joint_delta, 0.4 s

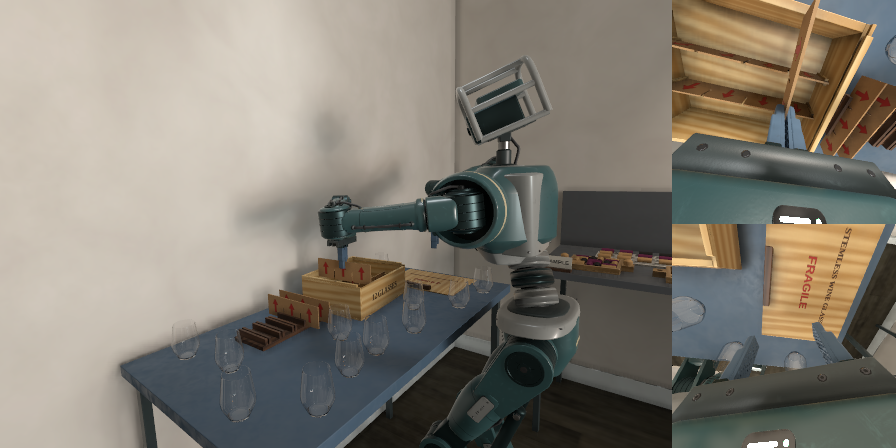R joints 122 61 -122 131 -81 77 45, 339 -235 979, 1 1 -100, 34 -94 0, 76. L joints 84 27 -84 85 85 -93 61, 514 113 949, 0 0 -100, -7 100 0, 2. Torso joints 393. Base. Camera -281 1076 1281, 64 -75 -15, -77 -64 -4

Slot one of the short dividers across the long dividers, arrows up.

L483499494498486515499498 B500500500
